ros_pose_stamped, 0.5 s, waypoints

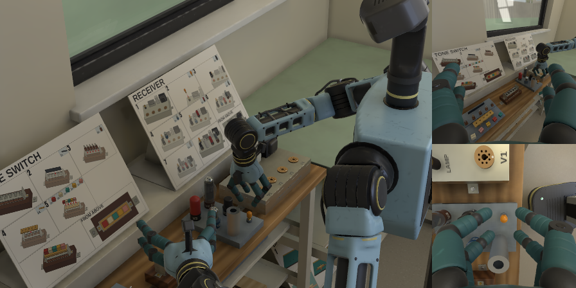R 456 -189 104, -4 -20 -98, -99 16 0, 29, tips 19 -23 130, 19 23 130, -19 22 131, -19 -21 131. L 361 376 420, 63 -78 -7, -78 -63 -2, 112, tips 19 66 131, 19 -66 131, -19 -66 131, -19 66 131. Base. Camera -176 1293 1241, 38 -77 -52, -90 -43 -2
right_pose: {position: {x: 0.4559, y: -0.1892, z: 0.1037}, orientation: {x: 0.645, y: -0.757, z: 0.066, w: 0.081}}
right_gripper: {position: 0.0292}
right_thumb: {thumb_x: 0.0186, thumb_y: -0.0228, thumb_z: 0.1303}
right_index: {index_x: 0.0186, index_y: 0.0226, index_z: 0.1304}
right_middle: {middle_x: -0.0186, middle_y: 0.0219, middle_z: 0.1306}
right_ring: {ring_x: -0.0186, ring_y: -0.0214, ring_z: 0.1307}
left_pose: {position: {x: 0.3614, y: 0.3759, z: 0.4201}, orientation: {x: 0.656, y: -0.323, z: 0.619, w: 0.286}}
left_gripper: {position: 0.1117}
left_thumb: {thumb_x: 0.0186, thumb_y: 0.0661, thumb_z: 0.1310}
left_index: {index_x: 0.0186, index_y: -0.0661, index_z: 0.1310}
left_middle: {middle_x: -0.0186, middle_y: -0.0661, middle_z: 0.1310}
left_ring: {ring_x: -0.0186, ring_y: 0.0662, ring_z: 0.1310}
base: {forward: 0.0000, left: 0.0000, turn_left: 0.000}

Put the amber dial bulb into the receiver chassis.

right_pose: {position: {x: 0.4549, y: -0.1990, z: 0.0590}, orientation: {x: 0.645, y: -0.757, z: 0.067, w: 0.079}}
right_gripper: {position: 0.0307}
right_thumb: {thumb_x: 0.0186, thumb_y: -0.0234, thumb_z: 0.1310}
right_index: {index_x: 0.0186, index_y: 0.0238, index_z: 0.1311}
right_middle: {middle_x: -0.0186, middle_y: 0.0239, middle_z: 0.1316}
right_ring: {ring_x: -0.0186, ring_y: -0.0229, ring_z: 0.1313}
left_pose: {position: {x: 0.3614, y: 0.3757, z: 0.4201}, orientation: {x: 0.656, y: -0.323, z: 0.619, w: 0.286}}
base: {forward: 0.0000, left: 0.0001, turn_left: 0.000}
